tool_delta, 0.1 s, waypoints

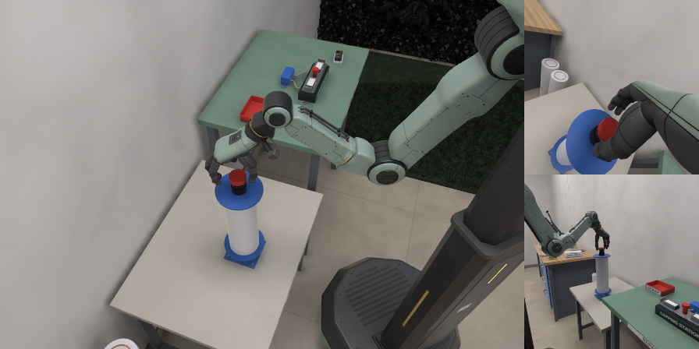R -96 871 718, 0 100 -1, -100 0 -1, 76, tips 24 6 149, 31 100 150, 8 100 150, -13 48 79. Base. Camera 1300, -1 77 64, 100 2 0

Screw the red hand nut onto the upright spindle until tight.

R495492499500499502495t503507501i500500500m500500500r500500500 B500500500
